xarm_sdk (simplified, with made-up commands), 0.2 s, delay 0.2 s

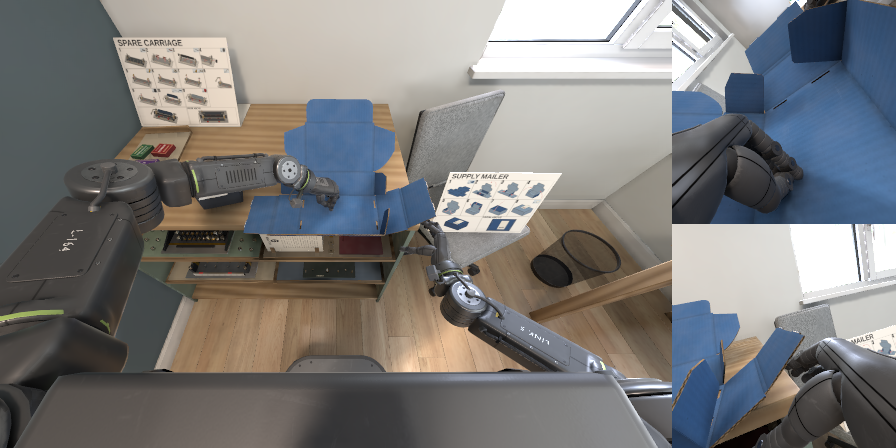R 442 -207 840, 68 56 -48, 72 -63 29, 81, tips 12 -8 104, 17 87 105, 4 88 105, -11 87 102, -23 85 88. L 565 15 814, 3 -9 -100, -30 95 -10, 0, tips 12 -39 99, 20 -38 104, 3 -40 104, -10 -42 102, -23 -44 92. Base. Head 0 54. Camera 124 -2 1339, 58 0 -81, 0 -100 0
right.set_servo_cartesian([442.2, -207.0, 839.5, 149.1, -55.7, 75.4])
right.set_gripper_position(850)
right.move_thumb(12.2, -8.1, 104.0)
right.move_index(17.2, 87.5, 104.8)
right.move_middle(3.6, 87.5, 105.5)
right.move_ring(-10.7, 87.4, 101.9)
right.move_little(-23.3, 84.5, 87.6)
left.set_servo_cartesian([564.7, 15.2, 813.6, -174.4, 0.2, -162.4])
left.set_gripper_position(0)
left.move_thumb(11.6, -38.8, 98.8)
left.move_index(20.5, -38.0, 104.2)
left.move_middle(3.0, -39.5, 103.7)
left.move_ring(-10.5, -41.9, 102.3)
left.move_little(-23.0, -43.7, 91.9)
base.move(0.0, 0.0, 0.0)
head.move(-0.1, 54.5)

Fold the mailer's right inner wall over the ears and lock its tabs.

right.set_servo_cartesian([450.9, -156.5, 858.0, 133.6, -43.7, 81.0])
right.move_thumb(12.4, -9.7, 103.4)
right.move_index(17.9, 88.3, 104.5)
right.move_middle(3.6, 87.1, 105.7)
right.move_ring(-10.6, 89.1, 101.9)
right.move_little(-23.9, 86.8, 86.4)
left.set_servo_cartesian([562.5, 15.9, 806.1, -174.8, 0.0, -162.5])
left.move_thumb(7.5, -35.1, 99.8)
left.move_index(23.1, -43.3, 105.3)
left.move_middle(2.9, -40.7, 104.7)
left.move_ring(-10.5, -42.5, 102.3)
left.move_little(-22.6, -44.2, 91.8)
head.move(-0.1, 54.4)
